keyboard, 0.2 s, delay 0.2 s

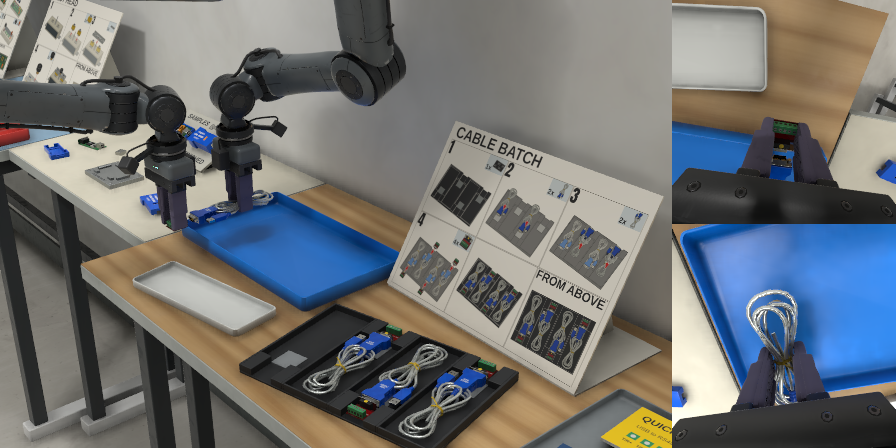R -202 725 1688, 0 100 0, 60 0 -80, 23. L -313 716 1595, -1 100 0, -63 0 77, 25. Base. Camera 1645, -1 42 91, 100 3 0

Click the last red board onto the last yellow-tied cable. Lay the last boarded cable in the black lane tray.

R> x23 L> d4 w4 x25
